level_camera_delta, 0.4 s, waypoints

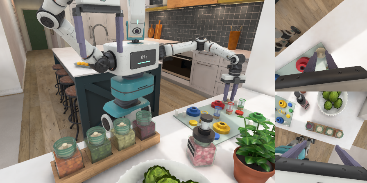R -118 92 569, 0 100 0, -76 0 -66, 128. L 587 464 965, 0 100 0, 100 0 4, 36. Base. Camera 500, 0 39 92, 100 0 0

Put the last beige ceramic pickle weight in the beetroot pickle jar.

R500500500 L500500500500500500474 B500500500
